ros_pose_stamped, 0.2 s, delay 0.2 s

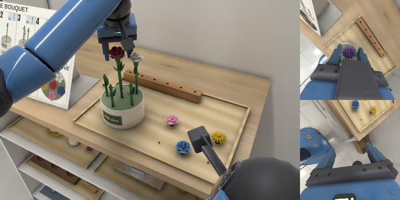R 332 -196 985, 44 19 -88, 84 -42 34, 94. L 586 189 1040, 29 26 -92, 67 -74 0, 51. Base. Camera 90 -211 1375, 67 40 -62, 51 -86 -1
right_pose: {position: {x: 0.3316, y: -0.1962, z: 0.9846}, orientation: {x: 0.806, y: 0.537, z: 0.245, w: 0.046}}
right_gripper: {position: 0.0940}
left_pose: {position: {x: 0.5855, y: 0.1892, z: 1.0404}, orientation: {x: -0.914, y: -0.352, z: -0.188, w: 0.072}}
left_gripper: {position: 0.0513}
base: {forward: 0.0000, left: 0.0000, turn_left: 0.000}

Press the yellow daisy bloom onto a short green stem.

right_pose: {position: {x: 0.3315, y: -0.1962, z: 0.9846}, orientation: {x: 0.806, y: 0.537, z: 0.245, w: 0.046}}
left_pose: {position: {x: 0.5860, y: 0.1761, z: 1.0729}, orientation: {x: -0.922, y: -0.332, z: -0.189, w: 0.069}}
base: {forward: 0.0001, left: 0.0000, turn_left: 0.000}
